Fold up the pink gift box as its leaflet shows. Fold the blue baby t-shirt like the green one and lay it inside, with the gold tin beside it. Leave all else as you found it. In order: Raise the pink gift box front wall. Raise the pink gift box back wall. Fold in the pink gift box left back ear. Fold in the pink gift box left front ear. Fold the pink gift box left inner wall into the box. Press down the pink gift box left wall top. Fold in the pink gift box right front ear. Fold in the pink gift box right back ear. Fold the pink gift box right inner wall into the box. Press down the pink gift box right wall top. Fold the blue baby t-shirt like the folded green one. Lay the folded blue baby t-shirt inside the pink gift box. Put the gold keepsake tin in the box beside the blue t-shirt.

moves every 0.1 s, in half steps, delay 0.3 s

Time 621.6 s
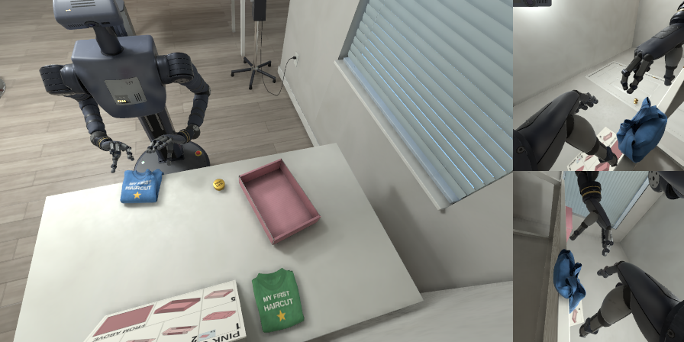C558 R368715389535509407580445524096t515488623i524601626m506606625r490540566l478539560e289716494 L407710395475521406542590509096t515512623i521395624m504394625r487393622l472399604e436723520

R505506497511498473500e513508494 L488514493506494513500e480500500
R505508497511498473500e511510495 L489514492509494514500e480500500
R506508499511498473500e510510493 L489514492507492515500e476500500
R505506497511498473500e509510491 L489512494506492513500
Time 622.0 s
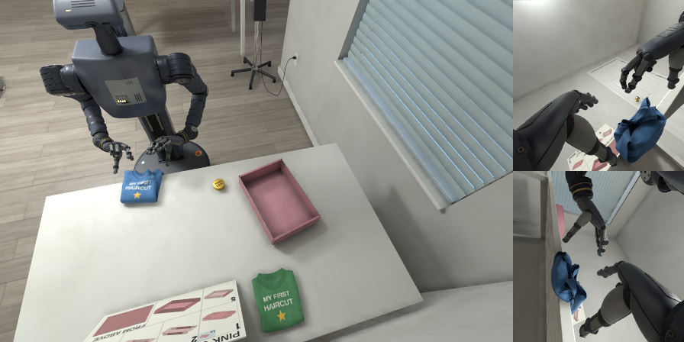C558 R368716389536510407574436522096t515488623i524601626m506606625r490540566l478539560e291717494 L406711394476522405537592512096t515512623i521395624m504394625r487393622l472399604e433724520

R505506497511498473500e507510490 L489514494506494513500
R506508499511498471500e506510489 L490512493507494515500e475500498
R506508499511496471500e505510487 L489512492507494515500
R505506497511496473500e505510487 L489514492506494513500
